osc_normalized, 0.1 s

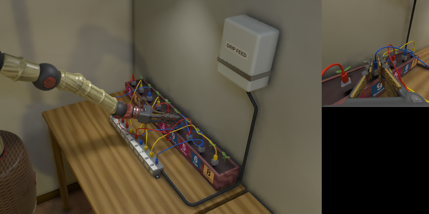R 872 60 155, 92 -37 -11, -37 -93 3, 12. Base. Camera 344 -1210 1141, 28 78 -56, 95 -31 3

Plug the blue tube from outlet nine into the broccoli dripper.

[0.003, -0.004, -0.003, 0.000, 0.000, 0.000, 1.00, 0.000, 0.000, 0.000]
